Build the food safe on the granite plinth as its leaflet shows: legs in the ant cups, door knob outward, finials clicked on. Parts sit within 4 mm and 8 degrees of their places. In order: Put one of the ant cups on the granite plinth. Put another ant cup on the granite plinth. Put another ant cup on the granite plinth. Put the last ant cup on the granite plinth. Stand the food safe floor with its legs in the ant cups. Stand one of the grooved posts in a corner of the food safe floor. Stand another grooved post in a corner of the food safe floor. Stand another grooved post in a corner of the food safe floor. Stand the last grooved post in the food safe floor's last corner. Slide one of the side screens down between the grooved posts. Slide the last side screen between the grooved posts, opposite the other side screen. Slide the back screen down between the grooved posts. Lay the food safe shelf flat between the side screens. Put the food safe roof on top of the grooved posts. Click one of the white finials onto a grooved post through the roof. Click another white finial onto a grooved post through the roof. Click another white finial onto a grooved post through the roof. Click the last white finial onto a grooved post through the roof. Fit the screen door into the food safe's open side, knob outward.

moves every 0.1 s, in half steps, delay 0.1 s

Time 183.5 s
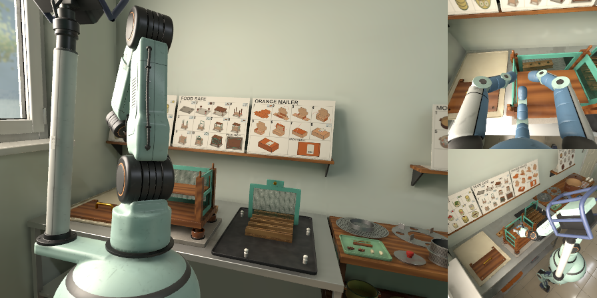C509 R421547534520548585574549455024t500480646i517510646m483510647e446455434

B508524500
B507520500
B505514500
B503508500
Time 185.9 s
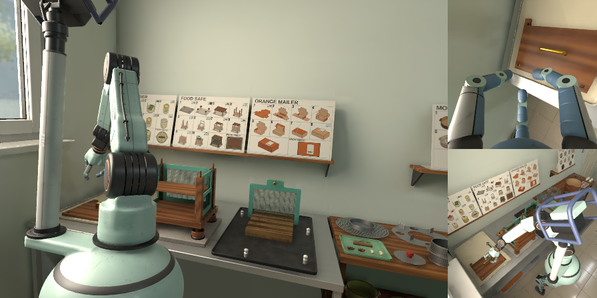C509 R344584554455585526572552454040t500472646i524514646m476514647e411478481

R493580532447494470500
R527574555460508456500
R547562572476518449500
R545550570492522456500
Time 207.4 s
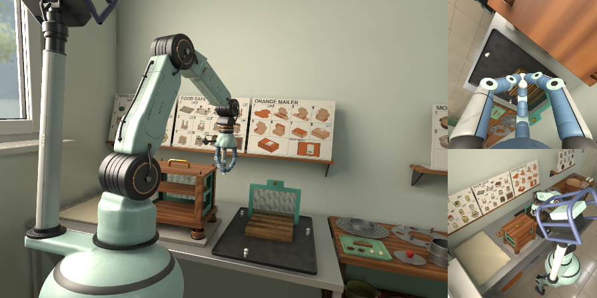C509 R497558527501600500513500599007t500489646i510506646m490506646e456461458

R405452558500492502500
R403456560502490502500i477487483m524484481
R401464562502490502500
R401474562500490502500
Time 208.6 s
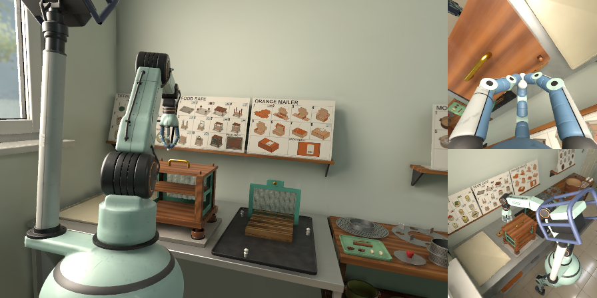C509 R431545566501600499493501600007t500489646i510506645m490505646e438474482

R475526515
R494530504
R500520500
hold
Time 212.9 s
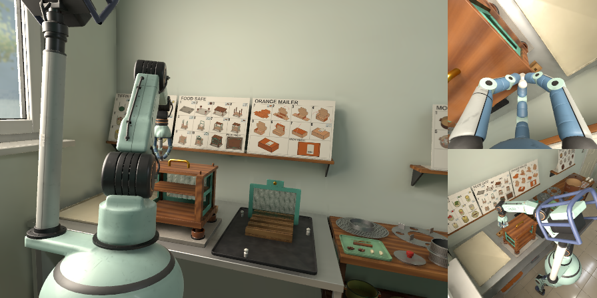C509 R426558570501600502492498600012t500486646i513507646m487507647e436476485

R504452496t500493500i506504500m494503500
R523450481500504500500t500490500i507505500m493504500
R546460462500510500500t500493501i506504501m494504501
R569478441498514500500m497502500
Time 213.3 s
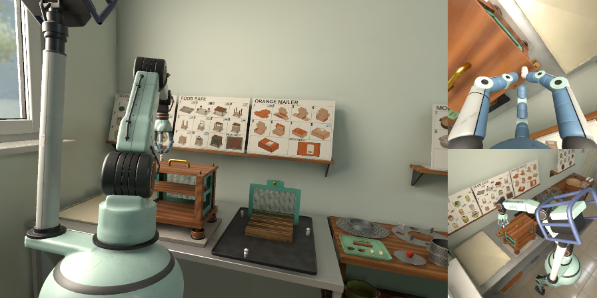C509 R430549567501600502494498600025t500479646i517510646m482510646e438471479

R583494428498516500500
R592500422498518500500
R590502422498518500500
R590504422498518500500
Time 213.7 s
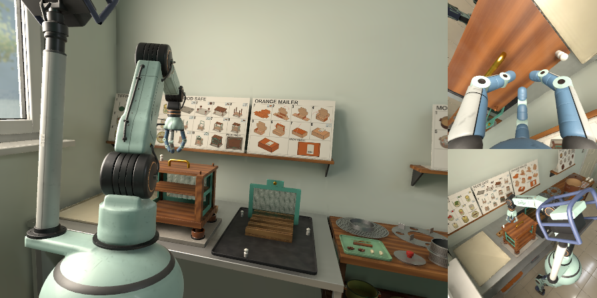C509 R448547551500600502506498600028t500478647i519511647m481511646e445463465

R592502422498518500500
R592502422498520498500
R592502422500520498500
R590504422498518500500
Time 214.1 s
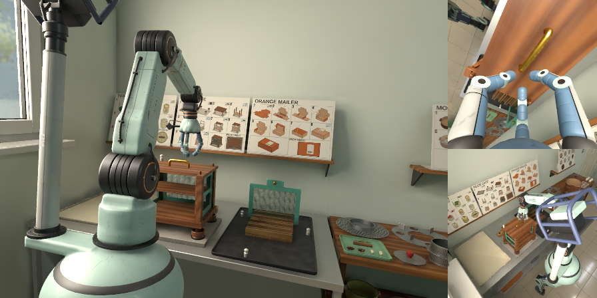C509 R468548534500600502521498598028t500478647i519511647m481511646e448458452

R590504424498518500500
R590508424498518498500
R590516424498520498500
R583538430498520500500
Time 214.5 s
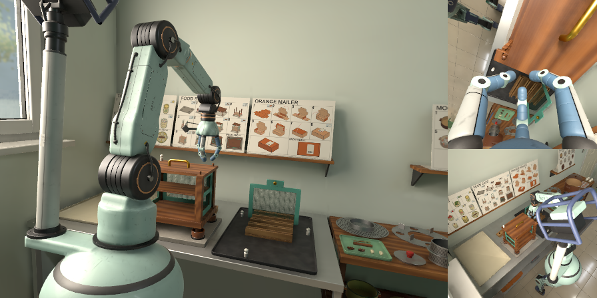C509 R488550517500600502534498594028t500478647i519511647m481511646e450456445

R575560437498520500500
R567580445498520498500
R556592455498518498500
R552598456498518498500
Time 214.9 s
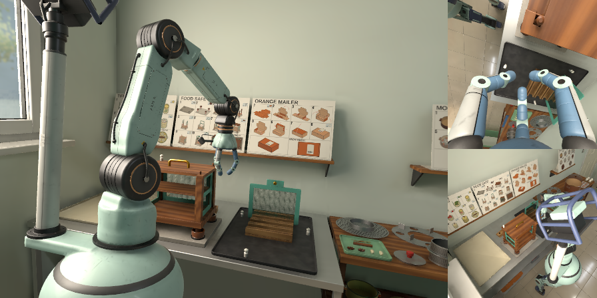C509 R504564504500600501548499588028t500478647i519511647m481511646e457458448

R550600458498518498500
R550600458500518498500
R550598458500518498500
R550598458500518498500
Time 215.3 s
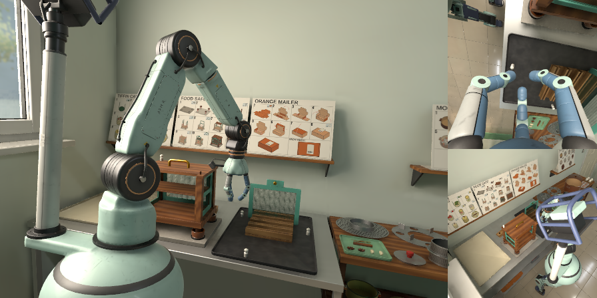C509 R515586495500600501560500580028t500478647i519511647m481511646e470464456

R548598458500518500500
R540588466498514500500
R527578475498510498500
R515562487500506498500
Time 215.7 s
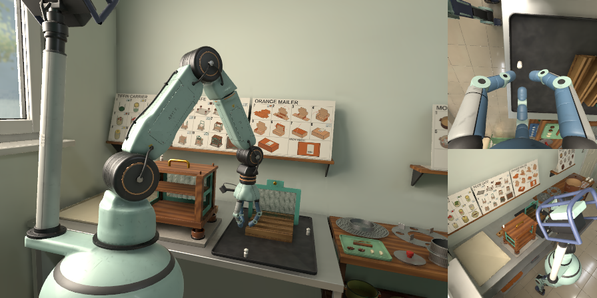C509 R525606486499600500569501573028t500478647i519511647m481511646e485474461

R506542494
R502524498
hold
hold
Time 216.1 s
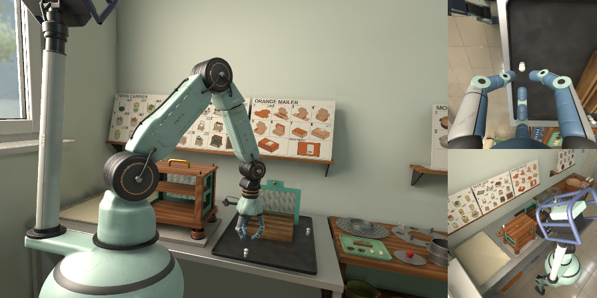C509 R526614485500600500570500571028t500478647i519511647m481511646e488477463

hold
hold
R500522500500502500500
R500542498
R500548500
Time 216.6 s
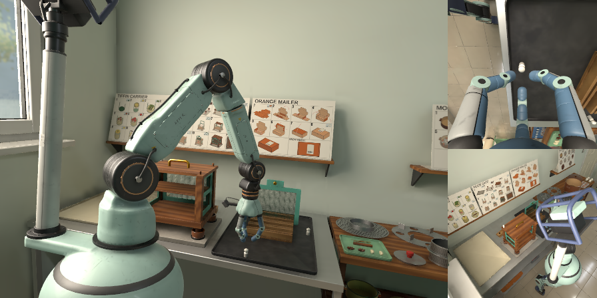C509 R526617485500600500571500571028t500478647i519511647m481511646e491480465

R500546500
R500540500
R500532500t500505500i496497500m504498500
R500518500
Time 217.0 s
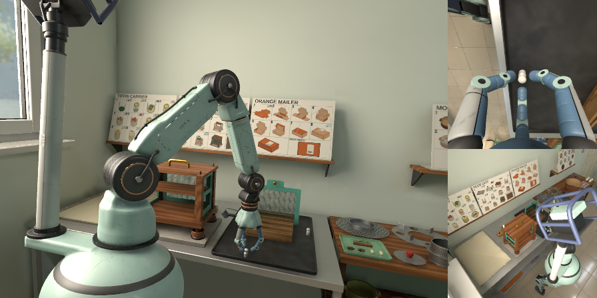C509 R526627485500600500571500571028t500478647i519511647m481511646e496486468

Rt500505500i496497500m504498500
Rt500505500i495497500m504498500
Rt500505500i495498500m504498500
Rt500505500i495498500m504498500
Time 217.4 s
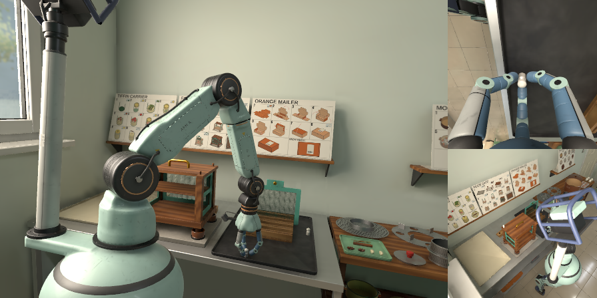C509 R526628485500600500571500571016t500485647i514508647m485508647e496487468

Rt500505500i495497500m504498500
Rt500500499i500499500m502499500
Rt500508496i489493494m510494495
Rt500516491i480488486m519489487
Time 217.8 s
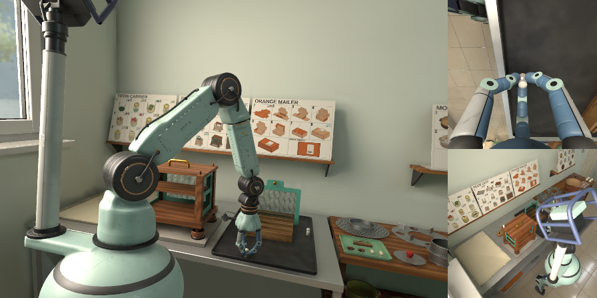C509 R526628485500600500571500571010t500487647i511507647m488507647e496486468

Rt500522487i473485479m526485480
Rm525486481
Rt500514492i481489487m518490488
Rt500513493i482490488m517490489
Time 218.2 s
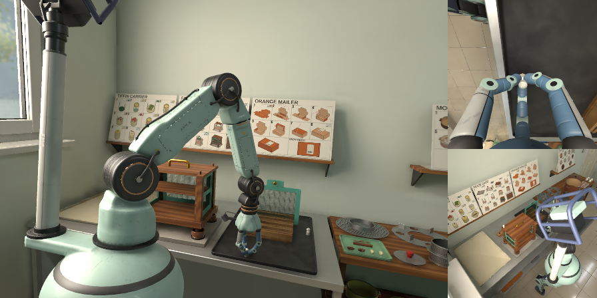C509 R526628485500600500571500571007t500490646i510506646m489506646e496487468

hold
R500498500
R500488500
R500478500
R500478500
R500482500
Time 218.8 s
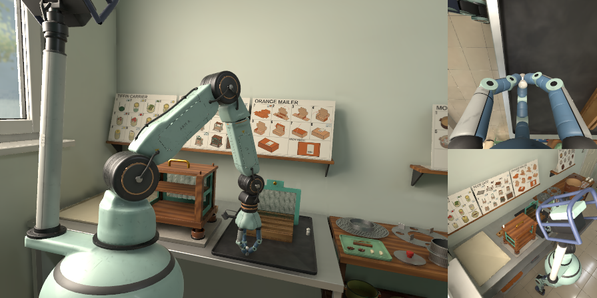C509 R526625485500600500571500571007t500489646i510506646m489506646e494484467

hold
R500498500
hold
hold
B500499500
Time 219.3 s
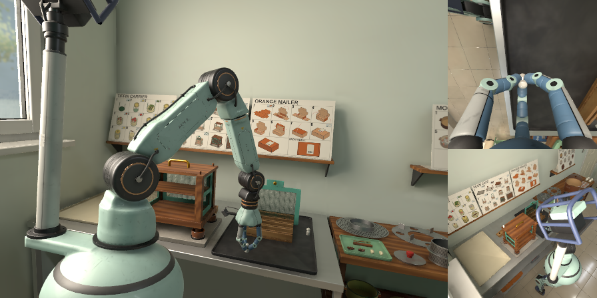C509 R526624485500600500571500571007t500489646i510506646m489506646e494483467

B500495500
B500489500
B500483500
B500477500
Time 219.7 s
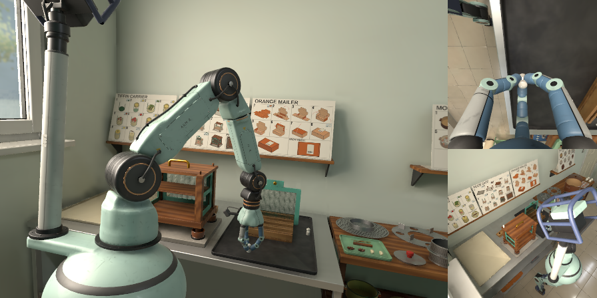C509 R530623484500600500571500571007t500489646i510506646m489506646e498483466

B501473500
B501469500
B500467500
B500466500
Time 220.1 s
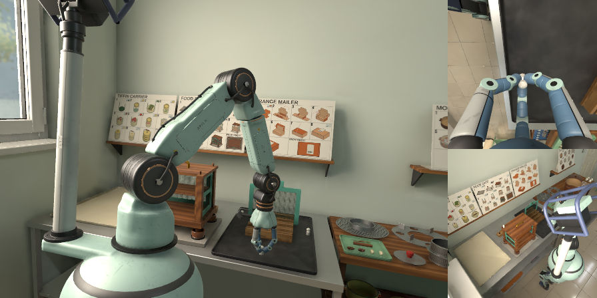C509 R543624481500600500571500571007t500489646i510506646m489506646e510483462

B501465500
B501466499
B500467499
B500469500
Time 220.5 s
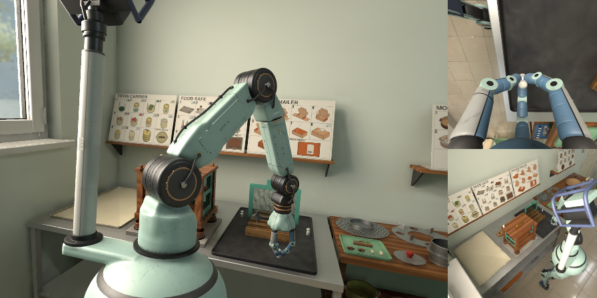C509 R558624477500600500571500571007t500489646i510506646m489506646e525483458

B500472500
B500476500
B501480500
B501486500
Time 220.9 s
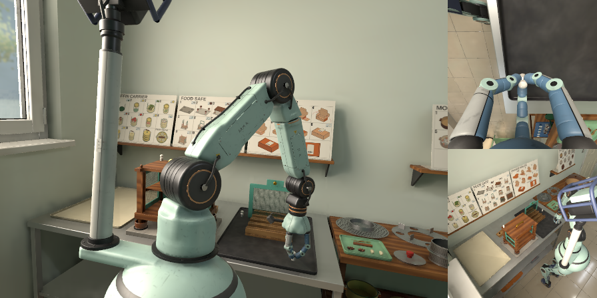C509 R569624474500600500571500571007t500489646i510506646m489506646e536483456

B500492500
hold
hold
hold
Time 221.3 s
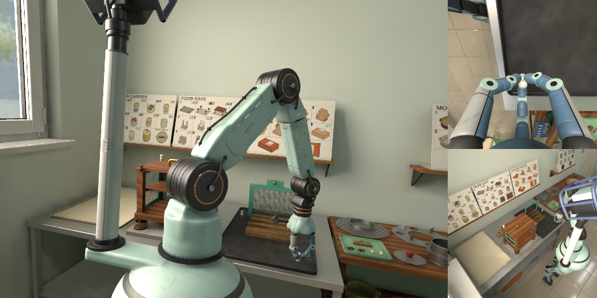C509 R571624474500600500571500571007t500489646i510506646m489506646e538483455

hold
hold
hold
Rm518491489
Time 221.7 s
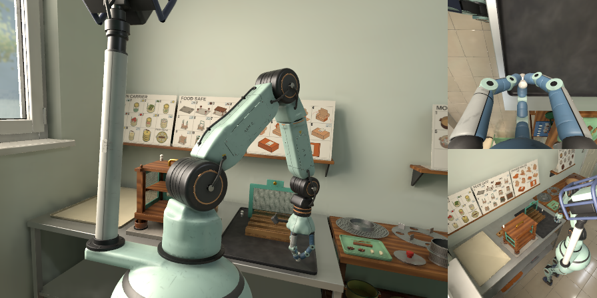C509 R571624474500600500571500571007t500489646i510506646m489506646e538483455

hold
hold
R500476500
R498452502500498500500
R487440513500490500500
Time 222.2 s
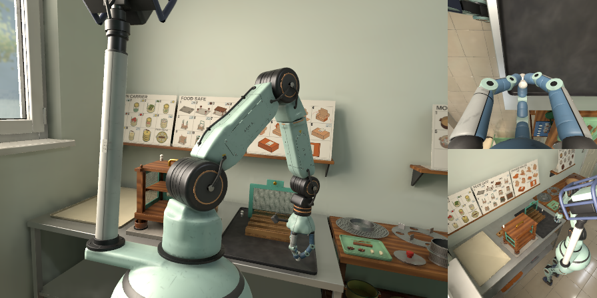C509 R571620474500600500571500571007t500490646i510506646m489506646e535479453

R471440529500480500500
R452440550500464500500i480489486m519490487
R435438567500450500500
R429440573500448502500t500516491i478488484m521488485
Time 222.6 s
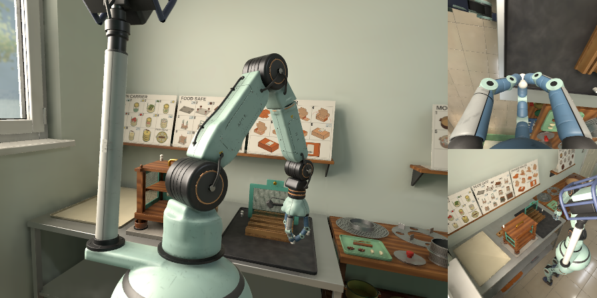C509 R563607482501600500554499584007t500490646i510506646m489506646e522471453

R426438575500446502500t500518490i475487482m524487483
R429440573500446502500t500519489i474486481m525487482
R426440575500446502500
R426438575500444502500t500518489
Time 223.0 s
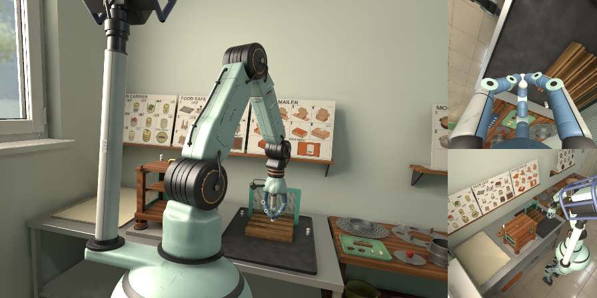C509 R546593498500600500515500599007t500490646i510506646m489506646e509466452

R428438575500444502500
R426438577500444502500
R426440577500446502500
R426438575502446502500
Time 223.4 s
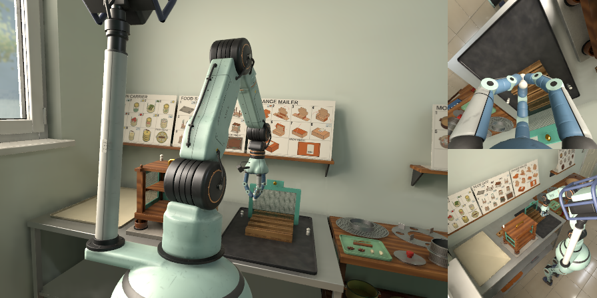C509 R529579514500600499473501596007t500490646i510506646m489506646e500464453

R425438575502444502500
R426440575500446502500
R426440575500446502500
R428442575500446502500
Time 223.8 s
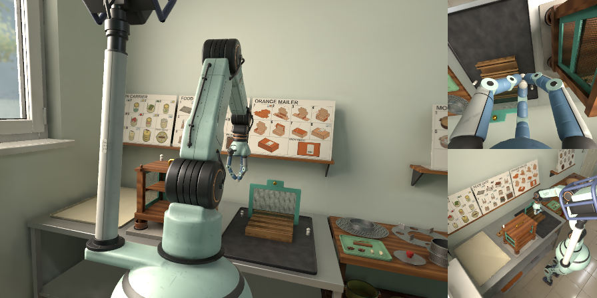C509 R513565531500600500436501577007t500490646i510506646m489506646e494465456

R429442573500446502500
R429440573502448502500
R429442573502448502500
R441462559500458500500
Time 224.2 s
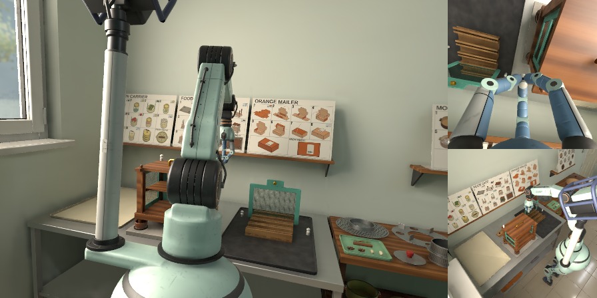C509 R496551547500600500410500544007t500490646i510506646m489506646e489469465

R458486544500468500500
R479510523
R494524506502496502500t500515491i477488483m522488484
R500520498t500512494i481491488m518490489
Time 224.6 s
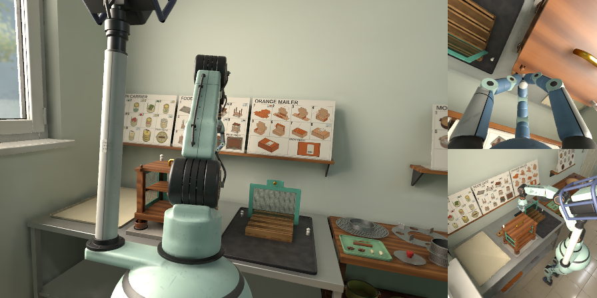C509 R489549555500600499404500526007t500490646i510506646m489507646e487473470

hold
Rm518490488
hold
hold
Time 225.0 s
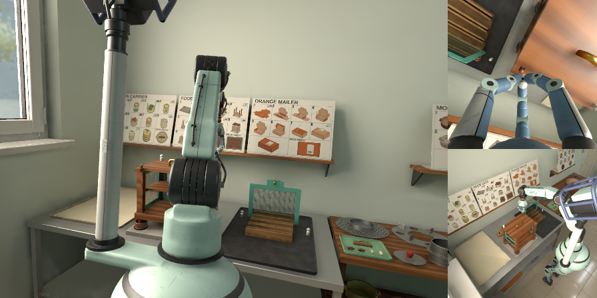C509 R489551554500600500403500526007t500490646i510506646m489506646e487473469

R502502500
R504508500
R504510500
R504510500
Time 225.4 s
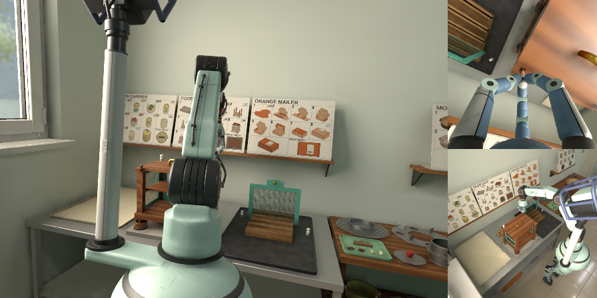C509 R489552554500600500404500526007t500489646i510506646m489506646e488473470

R502510500
R500512500
R500512500
R500510500
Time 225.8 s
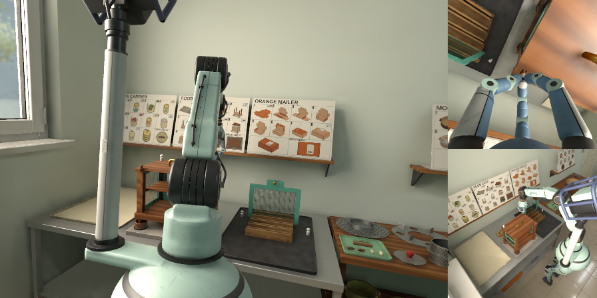C509 R489555554500600500404500526007t500489646i510506646m489506646e488473470

R500510500
R500512500
R500512500
R502512500
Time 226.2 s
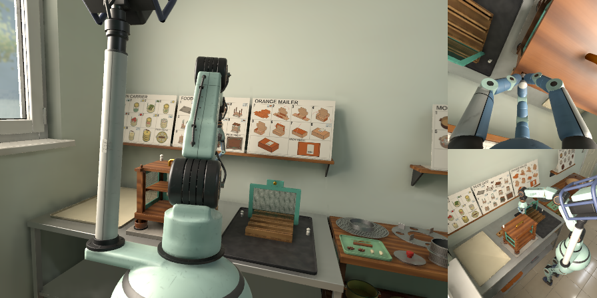C509 R489557554500600500404500526007t500489646i510506646m489506646e488474471

R502510500
R500512500t500514493i480490487m520490487
R500516500t500516491i478489485m522489485
R500520500t500518489i475487481m525487481
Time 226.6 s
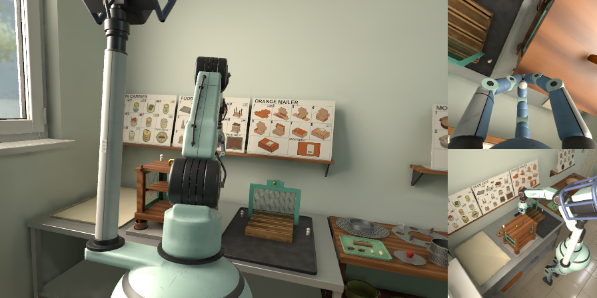C509 R490558554499600500404499526007t500490646i510506646m489506646e488474471

R500524502
R500502502500500500500t500519488i476485481m524486482
R500500502i476485482m524486483
hold
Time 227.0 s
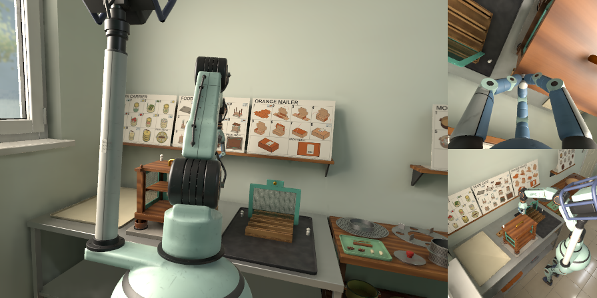C509 R489558554499600501404499526006t500490645i510506645m489506645e488474471

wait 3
R500496500
R500492500
hold
R500494500
